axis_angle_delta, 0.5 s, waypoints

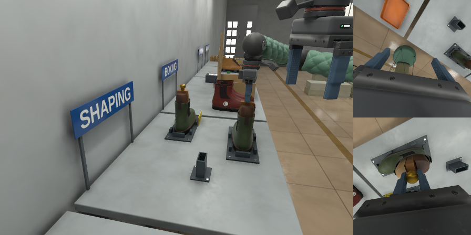R 556 -489 242, 0 0 -100, 47 88 0, 29. L 641 -28 402, 0 0 -100, 0 -100 0, 110. Camera 950 390 502, -11 -93 -35, -99 11 0

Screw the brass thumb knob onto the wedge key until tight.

right position: 0.0 0.0 0.0; rotation: 0.00 -0.01 -1.00 66.0; gripper: 1.7
left position: 0.0 0.0 0.0
